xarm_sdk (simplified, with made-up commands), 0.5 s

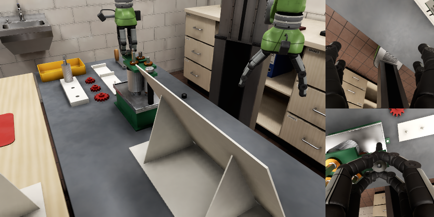R 518 -162 1063, 0 0 -100, -52 -86 0, 0, tips 19 -5 145, 18 4 145, -18 2 145, -18 -4 145. L 456 336 1060, 0 0 -100, 32 -95 0, 126, tips 18 74 147, 18 -74 147, -18 -74 147, -18 74 147. Base. Camera 1089 504 1345, -64 -56 -52, -65 76 -1
right.set_servo_cartesian([517.6, -162.4, 1062.6, 179.7, 0.1, -31.2])
right.set_gripper_position(0)
right.move_thumb(18.8, -4.7, 144.8)
right.move_index(18.4, 4.0, 145.3)
right.move_middle(-18.4, 1.6, 144.7)
right.move_ring(-18.4, -4.3, 145.3)
left.set_servo_cartesian([455.9, 336.2, 1059.7, 180.0, 0.1, 18.6])
left.set_gripper_position(850)
left.move_thumb(18.4, 74.0, 146.6)
left.move_index(18.4, -74.1, 146.5)
left.move_middle(-18.4, -74.1, 146.5)
left.move_ring(-18.4, 74.1, 146.5)
base.move(0.0, 0.0, 0.0)

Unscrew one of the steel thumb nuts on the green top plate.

right.set_servo_cartesian([517.9, -162.7, 1062.3, 180.1, 0.2, 23.7])
right.move_thumb(18.4, 0.0, 142.3)
right.move_index(18.4, -5.9, 139.7)
right.move_middle(-18.4, -9.0, 139.1)
right.move_ring(-18.4, 6.1, 139.7)
left.set_servo_cartesian([456.0, 336.1, 1059.6, 180.0, 0.1, 18.6])
base.move(-0.1, 0.2, 0.0)
